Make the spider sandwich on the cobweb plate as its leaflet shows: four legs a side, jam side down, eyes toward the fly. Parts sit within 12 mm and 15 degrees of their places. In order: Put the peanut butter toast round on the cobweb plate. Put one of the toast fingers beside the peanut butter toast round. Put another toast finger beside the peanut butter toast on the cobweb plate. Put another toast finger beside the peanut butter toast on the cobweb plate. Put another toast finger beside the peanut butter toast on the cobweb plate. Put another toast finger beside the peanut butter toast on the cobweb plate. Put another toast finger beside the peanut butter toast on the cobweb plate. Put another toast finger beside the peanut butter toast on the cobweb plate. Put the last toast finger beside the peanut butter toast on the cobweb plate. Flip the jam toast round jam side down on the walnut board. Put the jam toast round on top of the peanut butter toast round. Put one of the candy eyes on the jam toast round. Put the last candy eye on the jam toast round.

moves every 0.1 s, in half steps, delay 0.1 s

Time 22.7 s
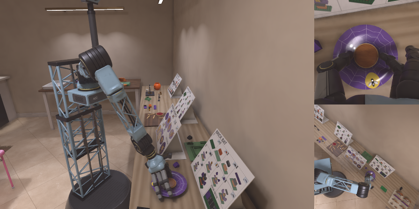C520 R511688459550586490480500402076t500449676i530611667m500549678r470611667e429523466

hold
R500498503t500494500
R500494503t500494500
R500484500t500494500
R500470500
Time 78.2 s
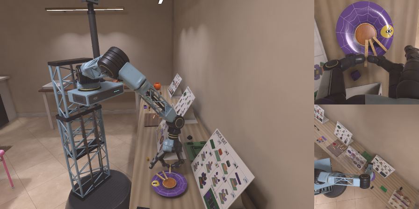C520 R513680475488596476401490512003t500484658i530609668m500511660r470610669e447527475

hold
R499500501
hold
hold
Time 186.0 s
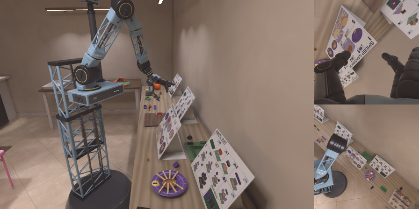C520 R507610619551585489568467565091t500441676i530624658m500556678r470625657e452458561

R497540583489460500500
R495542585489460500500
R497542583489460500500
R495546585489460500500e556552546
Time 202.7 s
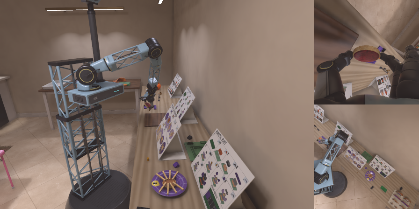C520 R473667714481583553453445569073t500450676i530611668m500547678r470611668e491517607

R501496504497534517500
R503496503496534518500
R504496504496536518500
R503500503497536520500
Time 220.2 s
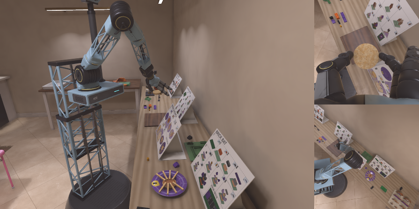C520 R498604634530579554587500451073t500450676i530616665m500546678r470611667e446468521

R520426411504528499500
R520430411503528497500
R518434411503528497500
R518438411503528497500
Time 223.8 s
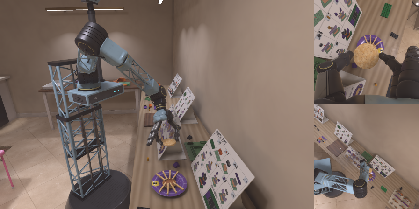C520 R511640478515583446403500474073t500450676i530616665m500546678r470611667e427504473

R500596446504540501500e537592477
R500596449504538501500e532594478
R501594450506538500500
R498586456504534499500
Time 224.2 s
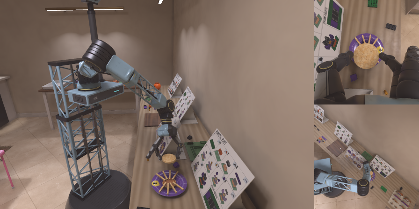C520 R511657468501585447400500498073t500450676i530616665m500546678r470611667e432518470

R498576462503528500500
R500560472503520500500
R500546480501514499500
R500530489
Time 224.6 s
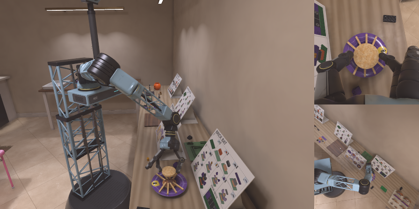C520 R511672461491586450401500517073t500450676i530616665m500546678r470611667e437533468

R500516497500502500500
R500506500
hold
hold
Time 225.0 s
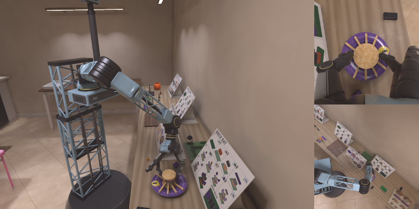C520 R511675460490586450402500519073t500450676i530616665m500546678r470611667e438536468

R500504500
R501510501
R501520501
R499526501
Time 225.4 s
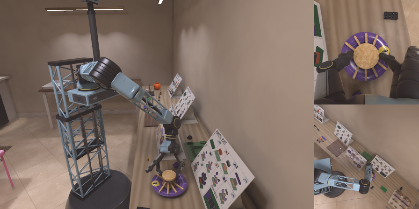C520 R511676460490586450402500519073t500450676i530616665m500546678r470611667e438537468

R499528501
R500526503e503528497
R501520501e500522497
R500516500
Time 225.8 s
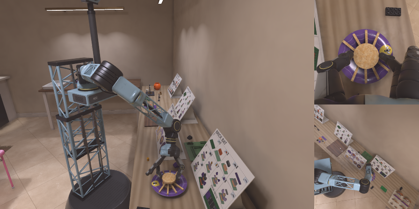C520 R511682461490586450402500519073t500450676i530616665m500546678r470611667e439543467

R500510500
R500506503
hold
hold
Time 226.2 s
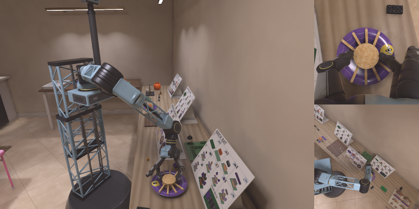C520 R511684461490586450402500519073t500450676i530616665m500546678r470611667e440544467

R500500500
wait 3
Rt500502500m500497500
Rt500501500i500501500m500499500
Rt500499500m500501500
Rm500501500
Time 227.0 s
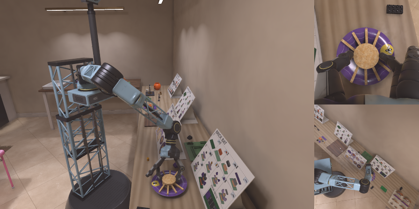C520 R511684461490586450402500518074t500449676i530615665m500547678r470611667e440544467

Rt500498500m500501500
Rt500498500i500499501m500502500
Rt500494500i500499501m500505500r500501499
Ri500504497m500507500r500507495
Rt500496500i500507494m500505500r500510493
Ri500507494r500510493
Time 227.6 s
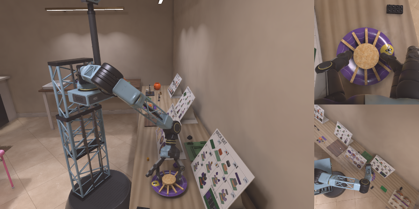C520 R511684461490586450402500518084t500445676i530616664m500552678r470613666e440544467

R500498500i500505496r500507495
R500494500i500505496
R500482500r500502498
R500468500
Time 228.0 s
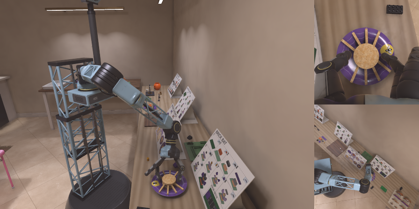C520 R511683461490586450402500518087t500443676i530623658m500554678r470623659e439543467

R499456499
R499446499i500502498
R499450499500502500500
R500462500
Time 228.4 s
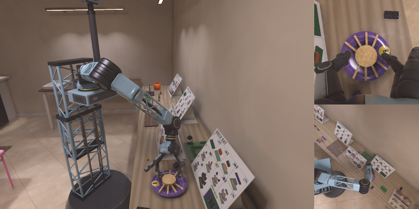C520 R511675461491586450402500518087t500443676i530623659m500554678r470624657e438537467

R500478500i500503497
R500490500500500500500
hold
hold
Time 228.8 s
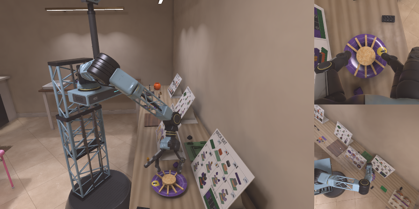C520 R511670461490586450402500519087t500443676i530623659m500554678r470624657e436533468

Rm500501500
Rt500495501m500506501
Rt500486503m500517502
Rt500471502m500524502
Rt500473500m500524500
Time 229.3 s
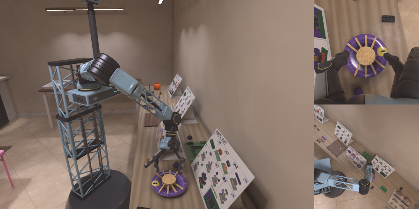C520 R511670461490586450402500519118t500429679i530622659m500571681r470624657e436533468

Rt500478497m500520498
Rt500489497
hold
hold
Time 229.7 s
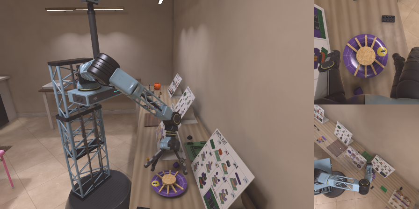C520 R511670461490586450402500519152t500409677i530622659m500590679r470624657e436533468

R500494500t500500499i500502498m500498500
R501486501t500504500m500495500
R501474507500498500500t500508500m500492500
R500462514500496500500t500510500m500491499e494474503
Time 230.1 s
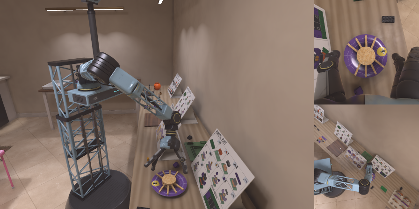C520 R511668461491586450402500519152t500411676i530622660m500586679r470624657e436532468

R499446524497494500500t500510499m500490499e492462506
R499432533496492501500t500509499m500490499
R500418545496488501500t500507500m500490500
R500408554496486501500t500506500m500490500
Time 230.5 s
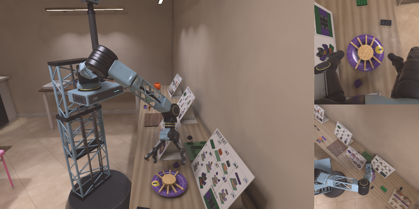C520 R511657466493585448401500514126t500423676i530621660m500573678r470624657e435524469

R499404564496484501500t500506500m500489500e493424527
R499406569496484501500t500507500m500489500e495428528
R499408575496482501500t500508500m500489500e496428533
R501410576497482503500t500508500m500489500e496428535
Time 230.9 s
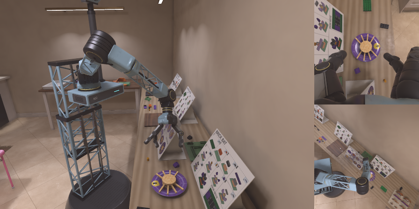C520 R511638479499583445400501503106t500430676i530621660m500560678r470624657e433509474

R501412582497480503500t500509500m500489500e496430538
R501416585497480503500t500509499m500489495e496436538
R501420588497480500500t500509500m500489490
R499424592497480500500t500509500m500489486
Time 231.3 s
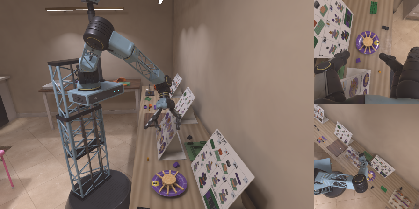C520 R511620495506582443401499488081t500440676i530621660m500545675r470624657e432494481

R499426595499478501500t500509500m500490487
R499430598500478500500t500509498m500490492
R501434599500478500500t500510493m500490497e498454540
R500440600500478500500t500511488m500494499e502462538
